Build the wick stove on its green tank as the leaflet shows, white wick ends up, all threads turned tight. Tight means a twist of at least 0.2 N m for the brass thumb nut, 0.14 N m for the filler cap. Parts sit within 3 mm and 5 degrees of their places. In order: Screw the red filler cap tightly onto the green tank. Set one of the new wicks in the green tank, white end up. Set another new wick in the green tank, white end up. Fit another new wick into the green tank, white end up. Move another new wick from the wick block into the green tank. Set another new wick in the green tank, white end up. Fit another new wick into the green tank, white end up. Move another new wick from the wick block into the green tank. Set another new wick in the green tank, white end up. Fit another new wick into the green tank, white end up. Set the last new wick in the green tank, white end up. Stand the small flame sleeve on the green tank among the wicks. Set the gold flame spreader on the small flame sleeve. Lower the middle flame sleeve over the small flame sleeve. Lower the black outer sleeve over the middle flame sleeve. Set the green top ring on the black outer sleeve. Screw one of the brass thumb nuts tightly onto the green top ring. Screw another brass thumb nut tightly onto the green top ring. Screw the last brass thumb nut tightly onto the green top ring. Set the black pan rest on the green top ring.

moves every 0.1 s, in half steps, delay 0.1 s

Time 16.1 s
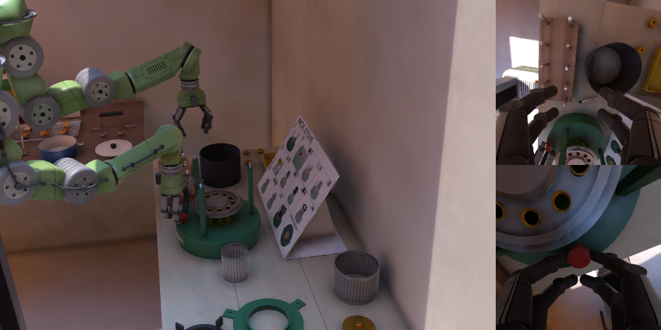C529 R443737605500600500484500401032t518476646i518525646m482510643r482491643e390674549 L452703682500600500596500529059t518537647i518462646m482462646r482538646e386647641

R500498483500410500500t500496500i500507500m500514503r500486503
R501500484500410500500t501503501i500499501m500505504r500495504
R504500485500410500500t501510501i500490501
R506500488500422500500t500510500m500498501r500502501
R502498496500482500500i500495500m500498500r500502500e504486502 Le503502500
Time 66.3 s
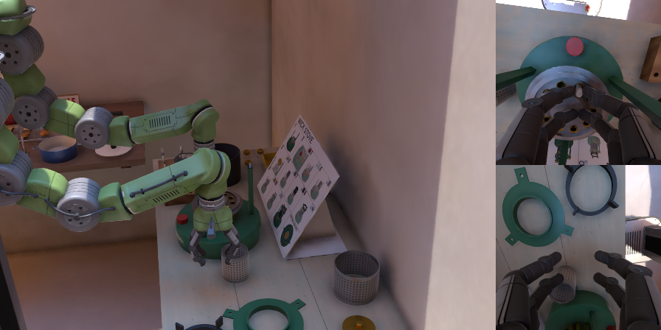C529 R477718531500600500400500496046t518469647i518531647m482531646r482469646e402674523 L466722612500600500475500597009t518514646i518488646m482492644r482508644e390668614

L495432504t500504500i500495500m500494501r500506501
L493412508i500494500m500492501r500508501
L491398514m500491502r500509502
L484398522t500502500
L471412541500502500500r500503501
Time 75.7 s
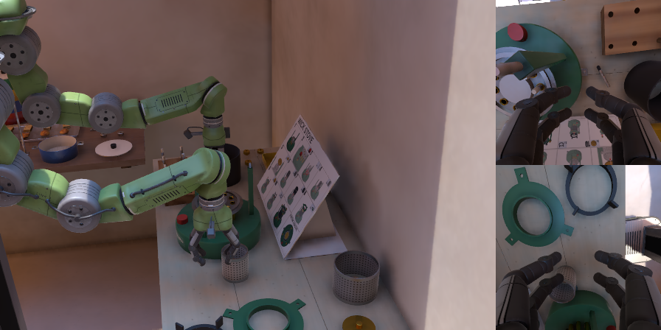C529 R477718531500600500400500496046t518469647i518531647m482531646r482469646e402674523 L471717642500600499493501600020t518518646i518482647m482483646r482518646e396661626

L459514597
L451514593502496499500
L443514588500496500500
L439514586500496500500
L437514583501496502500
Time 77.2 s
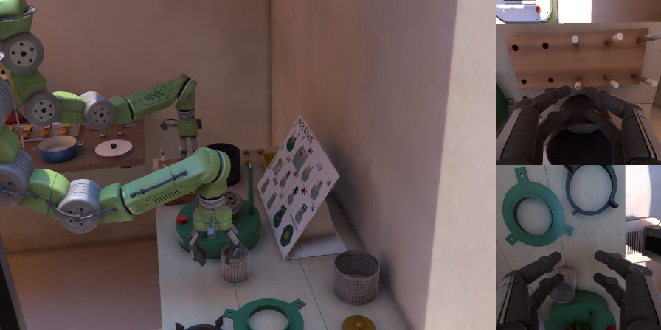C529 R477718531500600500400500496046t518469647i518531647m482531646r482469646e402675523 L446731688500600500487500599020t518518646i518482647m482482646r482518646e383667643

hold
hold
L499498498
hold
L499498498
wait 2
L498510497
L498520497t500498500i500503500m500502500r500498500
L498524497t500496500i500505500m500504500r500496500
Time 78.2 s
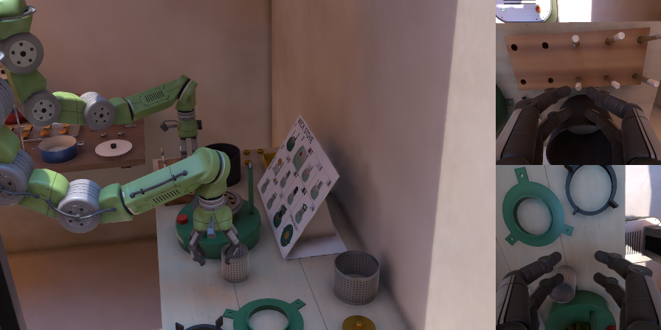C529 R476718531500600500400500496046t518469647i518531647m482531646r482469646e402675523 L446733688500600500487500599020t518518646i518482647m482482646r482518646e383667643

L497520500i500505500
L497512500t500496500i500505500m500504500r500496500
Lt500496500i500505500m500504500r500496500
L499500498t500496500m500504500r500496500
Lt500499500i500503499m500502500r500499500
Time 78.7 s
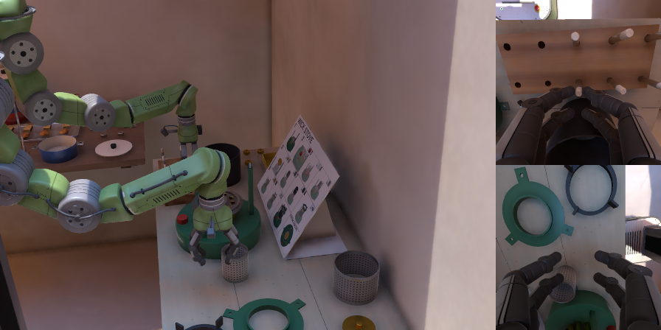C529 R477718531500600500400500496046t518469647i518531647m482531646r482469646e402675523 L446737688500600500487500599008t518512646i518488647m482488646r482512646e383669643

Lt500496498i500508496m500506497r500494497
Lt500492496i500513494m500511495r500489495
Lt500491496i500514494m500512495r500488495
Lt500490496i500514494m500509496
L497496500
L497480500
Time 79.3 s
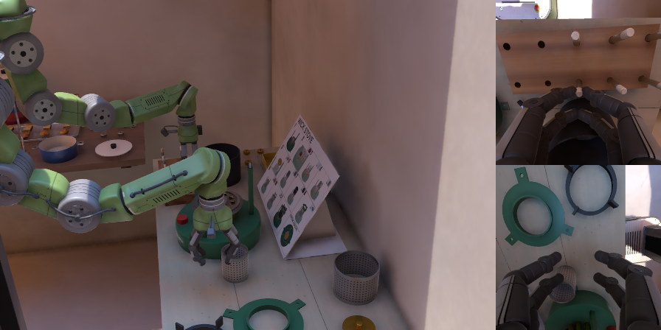C529 R477718531500600500400500496046t518469647i518531647m482531646r482469646e402675523 L446737688500600500487500599005t518511646i518490646m482494644r482506644e383669643

L498460497
L503442488
L513436473501502502500
L527444446501506502500
L541454423500508500500
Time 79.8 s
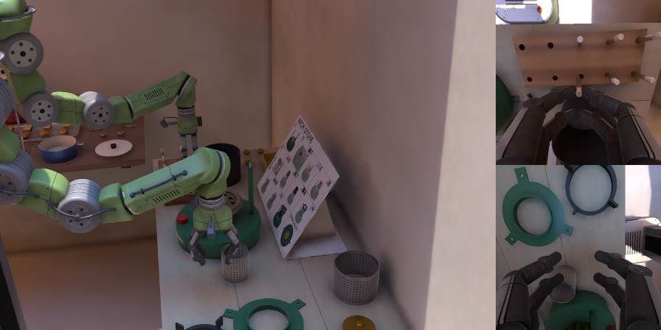C529 R476718531500600499400500496046t518469647i518531647m482531646r482469646e402675523 L447726685500600500487500599005t518511646i518490646m482494644r482506644e383666641

L547462409500508500500
L549462405498510501500
L549464405498510501500
L549462405499510498500
L549464405499510498500
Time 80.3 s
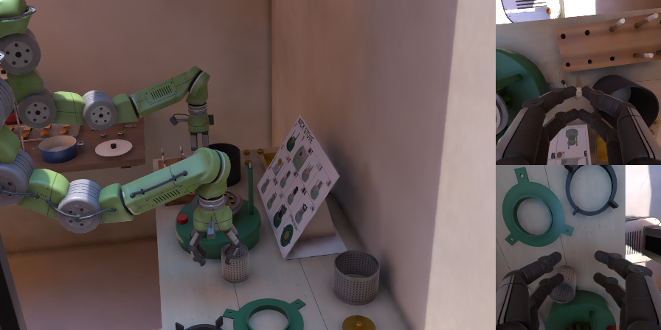C529 R477718531500600500400500496046t518469647i518531647m482531646r482469646e402675523 L459716663500600501495499600005t518511646i518490646m482494644r482506644e388662633

L549462405499510498500
L548462406500510500500
L549464405498510501500
L550464406498510501500
L548466410499510498500e544464465
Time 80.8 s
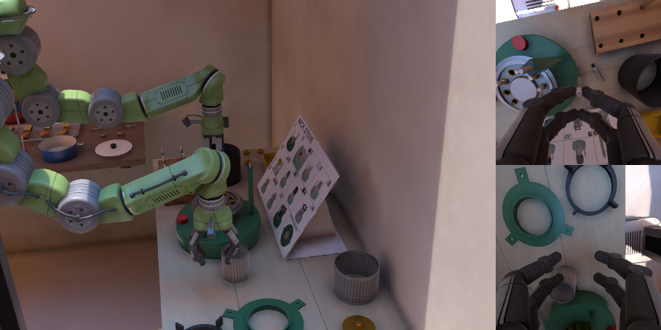C529 R477718531500600500400500496046t518469647i518531647m482531646r482469646e402675523 L473707638500600501504499600005t518511646i518490646m482494644r482506644e398657625

L542478418499508498500
L532494432499506498500
L519514459499504498500
L507526482
L500520497
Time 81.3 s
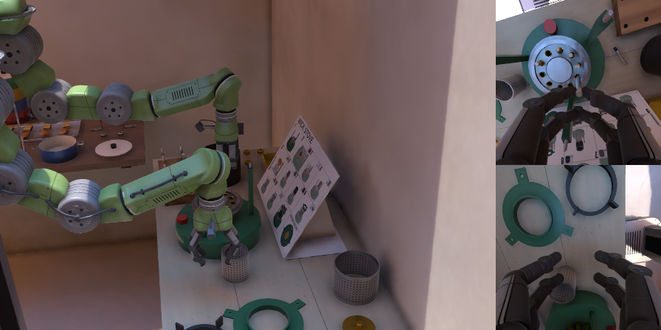C529 R477718531500600500400500496046t518469647i518531647m482531646r482469646e402674523 L483704619500600501511499599005t518511646i518490646m482494644r482506644e406651617

hold
hold
hold
hold
hold
hold
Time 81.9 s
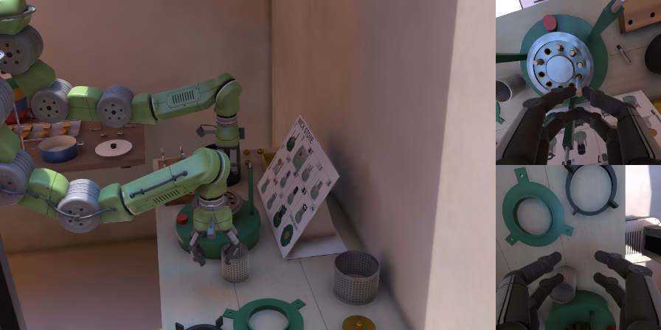C529 R477718531500600500400500496046t518469647i518531647m482531646r482469646e402674523 L483706619500600500511500599005t518511646i518490646m482494644r482506644e406653617

L497498502
hold
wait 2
L496506501
L496514501
L496520501
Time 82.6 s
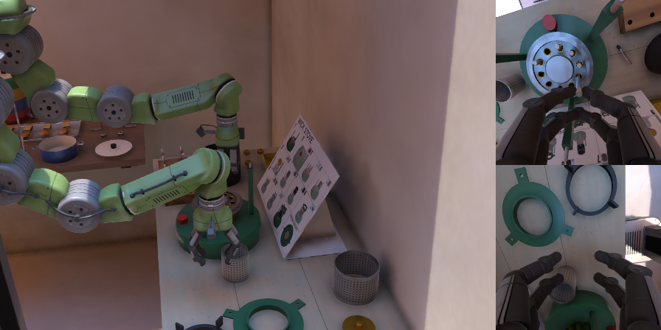C529 R477718531500600500400500496046t518469647i518531647m482531646r482469646e402674523 L483707619500600500511500599005t518511646i518490646m482494644r482506644e406653617

L498522501
L497534500
L497544500
L494550499
L496546501
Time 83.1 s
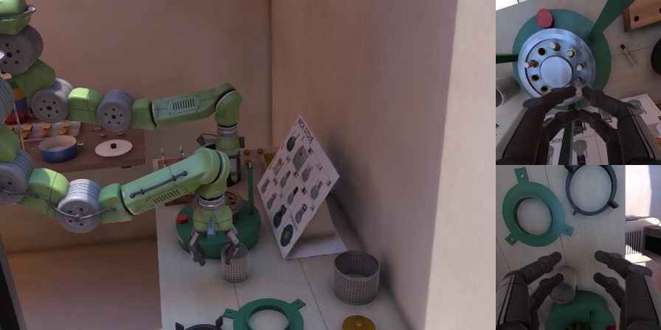C529 R477718531500600500400500496046t518469647i518531647m482531646r482469646e402674523 L483715619500600500511500599005t518511646i518490646m482494644r482506644e406656617

L496534501
L498516501
L498504501
L497500500
Li500513495
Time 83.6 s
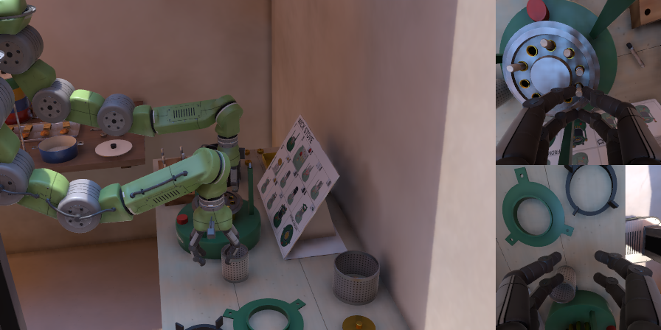C529 R477718531500600500400500496046t518469647i518531647m482531646r482469646e402674523 L483723619500600500511500599005t518511646i518490646m482494644r482506644e405659617

hold
Lt500493496i500510496m500506497r500494497
Lt500498499i500504499m500502499r500498499
L496500501t500501500i500500499m500499500r500501500
Lt500501500i500499500m500499500r500501500
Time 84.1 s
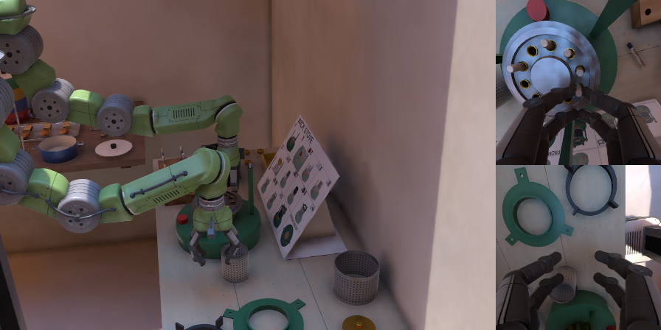C529 R477718531500600500400500496046t518469647i518531647m482531646r482469646e402674523 L483723619500600500511500599005t518511646i518490646m482494644r482506644e405659617

L498496501t500502500i500498500m500498500r500502500
L498480501t500502500i500498500m500498500r500502500
L495462504t500502500m500498500r500502500
L490456517500502500500t500504500i500495500m500494501r500506501
L483460537i500495500m500492502r500507502
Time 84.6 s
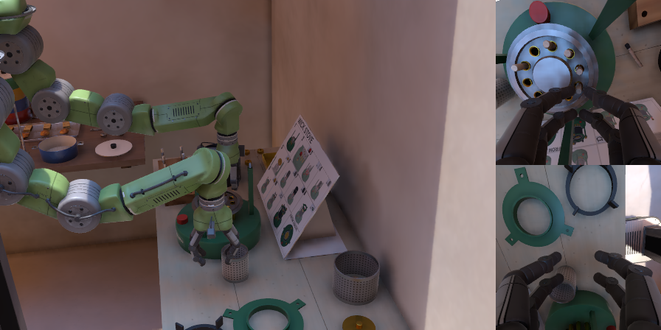C529 R477718531500600500400500496046t518469647i518531647m482531646r482469646e402674523 L483719619500600500511500599011t518514646i518487646m482491644r482509644e405659617

L472468567500502500500m500493502r500507502
L462476590t500501500m500495501r500505501
L450480598501504502500r500503501
L440482594i500499500
Re503502500 L428496585e451506528
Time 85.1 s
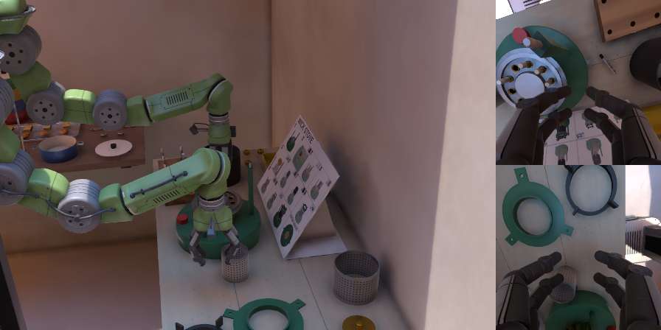C529 R477718531500600500400500496046t518469647i518531647m482531646r482469646e402674523 L474711639500600500514500599019t518518646i518482646m482483646r482517646e397659626

L421512578500502500500r500501500
L417528573501504502500m500499500
L420534571501504502500
L420538571
L420538571501502502500
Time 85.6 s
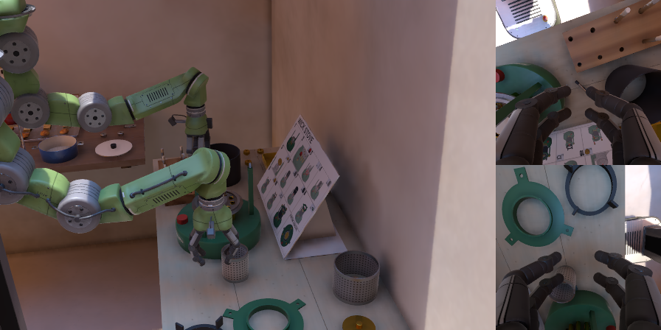C529 R476718531500600500400500496046t518469647i518531647m482531646r482469646e402675523 L456715657501600500516500599020t518518646i518482646m482482646r482518647e384663630

L420538571501504502500
L420536571
L423534568500502500500
L429534562501502502500
L450530544501502502500
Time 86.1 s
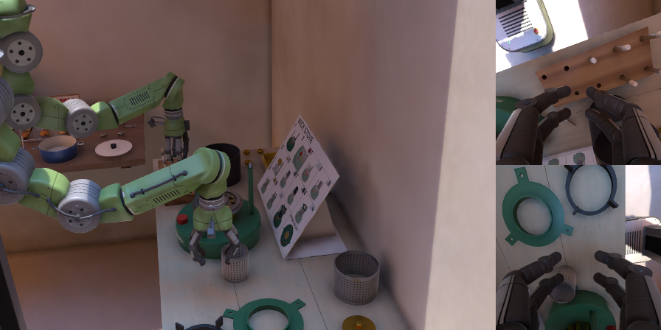C529 R476718531500600500400500496046t518469647i518531647m482531646r482469646e402675523 L436725676500600500518500598020t518518646i518482646m482482646r482518647e372669633

L470526524
L487514509
L496504501
hold
hold
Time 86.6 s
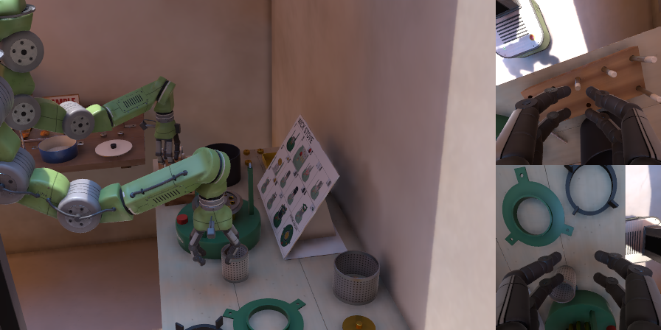C529 R477718531500600500400500496046t518469647i518531647m482531646r482469646e402675523 L429731683500600500519500598020t518518646i518482646m482482646r482518647e369671634

hold
hold
hold
L500498497
hold
hold
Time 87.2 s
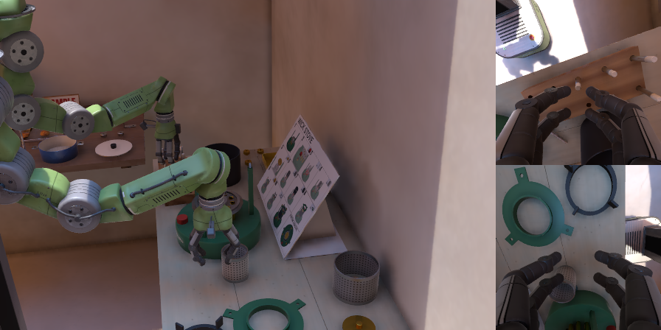C529 R476718531500600500400500496046t518469647i518531647m482531646r482469646e402675523 L429731683500600500519500598020t518518646i518482646m482482646r482518647e369671634

hold
L497512500
L496522498t500498500i500502500m500502500r500497500
L496526498t500496500i500505500m500504500r500495500
L499520498
L499514498t500496500i500505500m500504500r500495500
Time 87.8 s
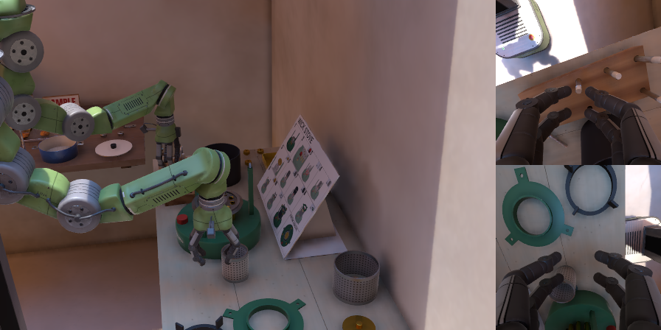C529 R476718531500600500400500496046t518469647i518531647m482531646r482469646e402675523 L429735683499600500519500598015t518515646i518484646m482484646r482515647e368673634

Lt500496500i500505500m500504500r500495500
L497502500m500504500
Lt500497500i500503500m500504500
Lt500498499i500505498m500503499r500496498
Lt500494497i500510495m500508496r500491495
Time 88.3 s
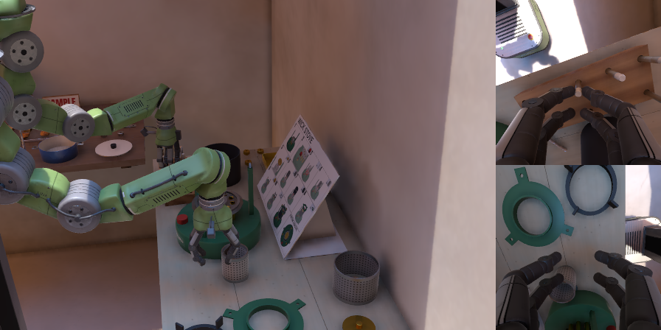C529 R476718531500600500400500496046t518469647i518531647m482531646r482469646e402675523 L429737683500600500519500598007t518511646i518488647m482489646r482510647e368673634

Lt500491496i500515493m500512494r500487494
L499498498m500510495
L499494498t500491496
L499480498r500491496
L498464497
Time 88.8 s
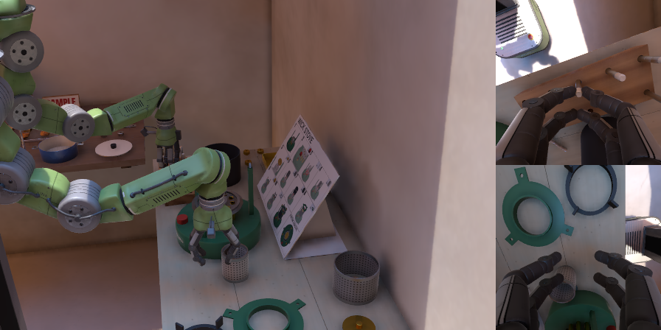C529 R477718531500600500400500496046t518469647i518531647m482531646r482469646e402675523 L429737683500600500519500598005t518511646i518490646m482493644r482505644e368673634

L503444490
L513432481
L533434461500502500500
L549444442
L560450429500504500500
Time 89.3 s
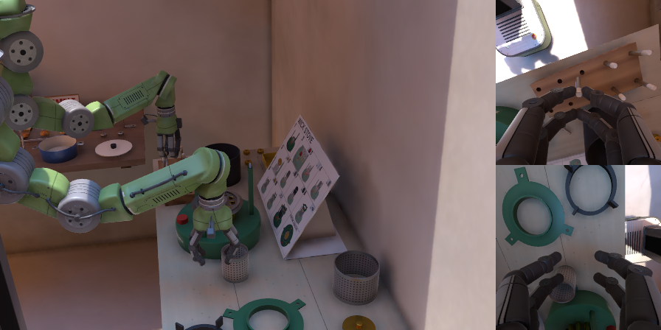C529 R476718531500600500400500496046t518469647i518531647m482531646r482469646e402675523 L432723678500600501519499598005t518511646i518490646m482493644r482504644e370669633

L560450426
L562450425497502500500
L560450426497502500500
L560450426
L560448426499502498500
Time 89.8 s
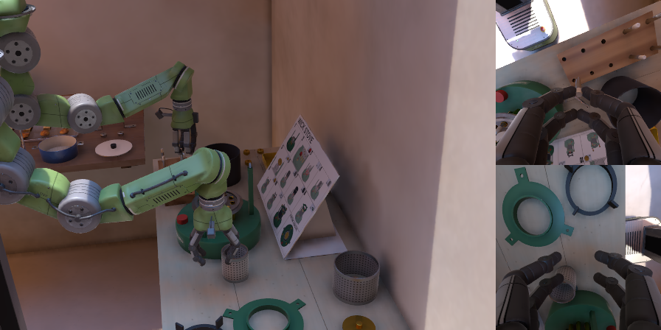C529 R477718531500600500400500496046t518469647i518531647m482531646r482469646e402675523 L448710660500600500522500598005t518511646i518490646m482493644r482504644e379663630

L560450426
L562456425500504500500
Re503502500 L564466421e555462480
L565476420499502498500
L567488419499502498500
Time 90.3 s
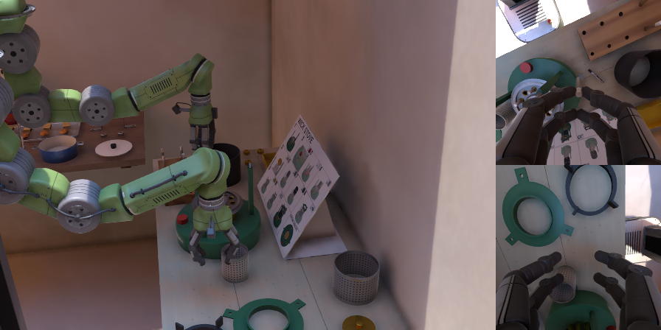C529 R477718531500600500400500496046t518469647i518531647m482531646r482469646e402675523 L465699640499600501524499597005t518511646i518490646m482493644r482504644e391654625

L567496419499504498500
L565502420
L562506425499502498500
L550518439
L535528457500502497500
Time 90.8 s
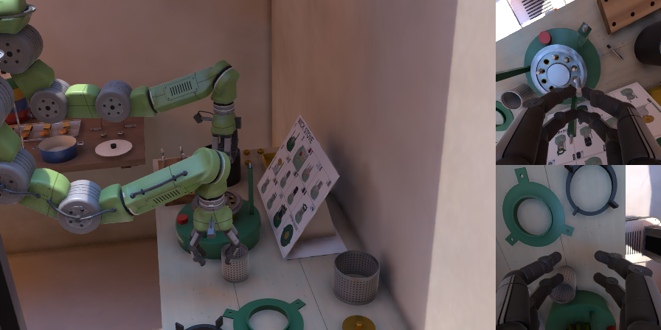C529 R477718531500600500400500496046t518469647i518531647m482531646r482469646e402675523 L483698619499600500526500597005t518511646i518490646m482493644r482504644e407649617

L519538479
L505536494
L498524501
L497508502
L496502501499500498500
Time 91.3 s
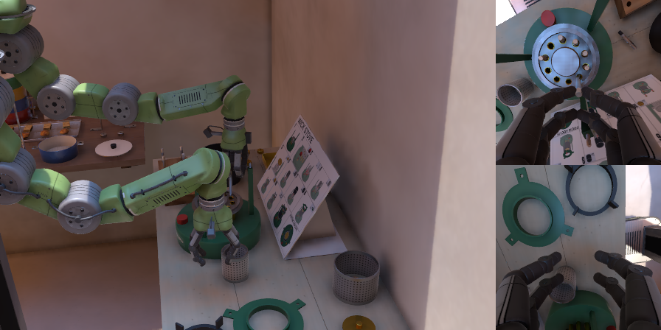C529 R477718531500600500400500496046t518469647i518531647m482531646r482469646e402675523 L488706613499600501527499596005t518511646i518490646m482493644r482504644e411650614

L496500501
hold
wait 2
L497498502
L495498504
hold
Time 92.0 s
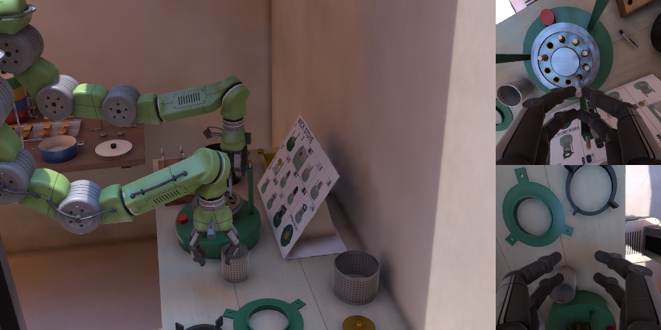C529 R477718531500600500400500496046t518469647i518531647m482531646r482469646e402675523 L488707613500600500527500596005t518511646i518490646m482493644r482504644e411651614

hold
hold
L498500501
L500504503
L497508502
L496512501
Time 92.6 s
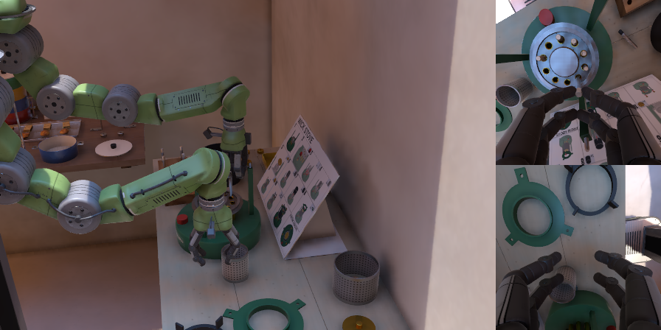C529 R477718531500600500400500496046t518469647i518531647m482531646r482469646e402675523 L488707613500600500527500596005t518511646i518490646m482493644r482504644e411651615

L497516500
L498520501
L497532500
L497544500
L496548498
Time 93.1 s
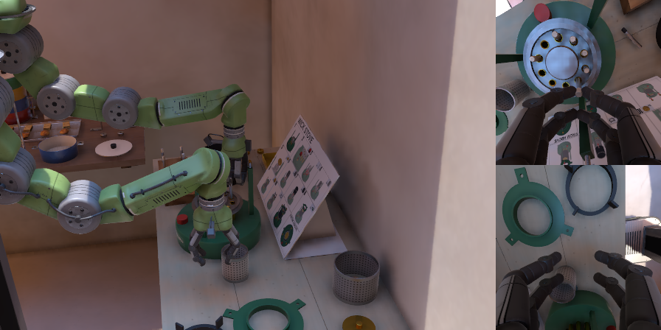C529 R477718531500600500400500496046t518469647i518531647m482531646r482469646e402675523 L488715613500600500527500596005t518511646i518490646m482493644r482504644e411654615

L497544500
L497530500
L496516501
hold
hold
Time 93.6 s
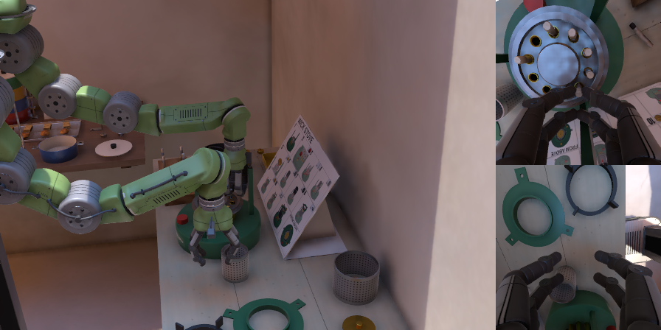C529 R477718531500600500400500496046t518469647i518531647m482531646r482469646e402675523 L488723613500600500527500596005t518511646i518490646m482493644r482504644e410656615

L498498501
hold
hold
L496500501t500493497i500510496m500507497r500494497
Lt500498499i500503499m500502499r500498499
L497500500t500501500i500499500m500499500r500501500
